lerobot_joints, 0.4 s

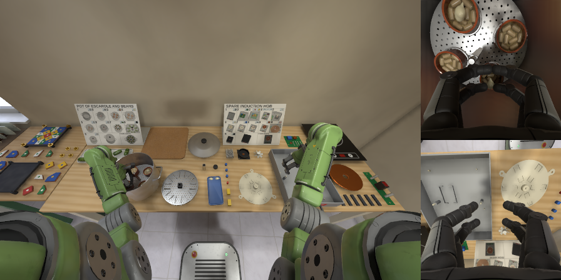R joints 30 -12 80 45 121 146 1, 455 -411 203, 0 0 -100, 0 100 0, 43, tips 18 -30 146, 18 30 146, -18 30 146, -18 -30 146. L joints 37 0 47 54 136 130 117, 441 452 81, -1 -7 -100, -93 -36 3, 0, tips 19 8 130, 18 -5 130, -18 -13 131, -18 12 131. Torso joints 843. Base. Head 0 49. Camera 111 0 826, 65 0 -76, 0 -100 0
{"right_j1.pos": 29.9, "right_j2.pos": -12.3, "right_j3.pos": 79.7, "right_j4.pos": 44.7, "right_j5.pos": 121.2, "right_j6.pos": 146.5, "right_j7.pos": 1.2, "right_grip.pos": 34, "right_thumb_x.pos": 18.4, "right_thumb_y.pos": -29.7, "right_thumb_z.pos": 146.3, "right_index_x.pos": 18.4, "right_index_y.pos": 29.5, "right_index_z.pos": 146.4, "right_middle_x.pos": -18.4, "right_middle_y.pos": 29.5, "right_middle_z.pos": 146.4, "right_ring_x.pos": -18.4, "right_ring_y.pos": -29.6, "right_ring_z.pos": 146.4, "left_j1.pos": 37.2, "left_j2.pos": -0.2, "left_j3.pos": 46.8, "left_j4.pos": 54.3, "left_j5.pos": 136.0, "left_j6.pos": 130.4, "left_j7.pos": 117.1, "left_grip.pos": 0, "left_thumb_x.pos": 18.7, "left_thumb_y.pos": 7.8, "left_thumb_z.pos": 130.3, "left_index_x.pos": 18.4, "left_index_y.pos": -5.1, "left_index_z.pos": 130.5, "left_middle_x.pos": -18.4, "left_middle_y.pos": -13.0, "left_middle_z.pos": 131.4, "left_ring_x.pos": -18.4, "left_ring_y.pos": 11.9, "left_ring_z.pos": 130.7, "t1.pos": 842.5, "forward.pos": 0.0, "left.pos": 0.0, "turn_left.pos": 0.0, "pan.pos": 0.1, "tilt.pos": 49.3}

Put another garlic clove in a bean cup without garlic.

{"right_j1.pos": 29.9, "right_j2.pos": -12.3, "right_j3.pos": 79.7, "right_j4.pos": 44.7, "right_j5.pos": 121.1, "right_j6.pos": 146.5, "right_j7.pos": 1.2, "right_grip.pos": 35, "right_thumb_x.pos": 18.4, "right_thumb_y.pos": -29.9, "right_thumb_z.pos": 146.3, "right_index_x.pos": 18.4, "right_index_y.pos": 30.4, "right_index_z.pos": 146.2, "right_middle_x.pos": -18.4, "right_middle_y.pos": 30.4, "right_middle_z.pos": 146.2, "right_ring_x.pos": -18.4, "right_ring_y.pos": -29.5, "right_ring_z.pos": 146.3, "left_j1.pos": 37.6, "left_j2.pos": -0.1, "left_j3.pos": 45.3, "left_j4.pos": 54.5, "left_j5.pos": 137.1, "left_j6.pos": 128.6, "left_j7.pos": 117.8, "left_grip.pos": 0, "left_thumb_x.pos": 18.7, "left_thumb_y.pos": 5.7, "left_thumb_z.pos": 129.5, "left_index_x.pos": 18.4, "left_index_y.pos": -3.1, "left_index_z.pos": 129.5, "left_middle_x.pos": -18.4, "left_middle_y.pos": -8.6, "left_middle_z.pos": 128.7, "left_ring_x.pos": -18.4, "left_ring_y.pos": 8.2, "left_ring_z.pos": 128.7, "t1.pos": 842.5, "forward.pos": 0.1, "left.pos": 0.1, "turn_left.pos": 0.0, "pan.pos": -0.1, "tilt.pos": 49.3}
